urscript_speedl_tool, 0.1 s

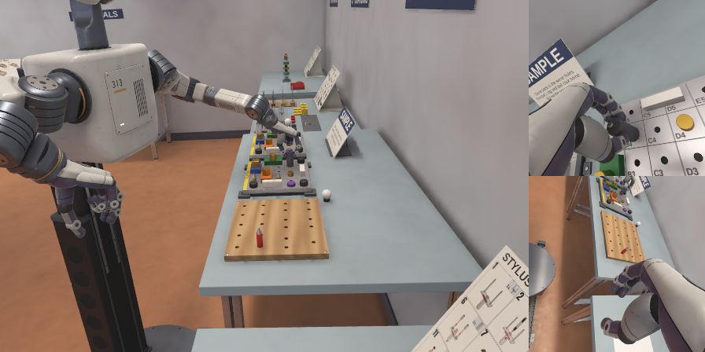R -319 335 622, 0 100 1, 55 -1 84, 39, tips 15 20 124, 24 74 126, 6 74 125, -10 40 66, -22 39 59. L 67 528 1455, 3 100 1, -97 3 -25, 17, tips 14 -32 123, 24 -64 125, 6 -65 124, -10 -43 56, -22 -42 51. Base. Camera 589, -2 39 92, 100 5 0

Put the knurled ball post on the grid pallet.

speedl(in_tool([0.000, 0.000, 0.000, 0.00, 0.00, 0.00]), a=5) # right
rq_move(150) # right
set_thumb([0.000, 0.000, 0.000]) # right
set_index([0.000, 0.000, 0.000]) # right
set_middle([0.000, 0.000, 0.000]) # right
set_ring([0.000, 0.000, 0.000]) # right
set_little([0.000, 0.000, 0.000]) # right
speedl(in_tool([-0.003, 0.003, -0.004, 0.05, 0.02, 1.14]), a=5) # left
rq_move(247) # left
set_thumb([0.000, 0.000, 0.000]) # left
set_index([0.000, 0.000, 0.000]) # left
set_middle([0.000, 0.000, 0.000]) # left
set_ring([0.000, 0.000, 0.000]) # left
set_little([0.000, 0.000, 0.000]) # left
set_base([0.000, 0.000, 0.00])
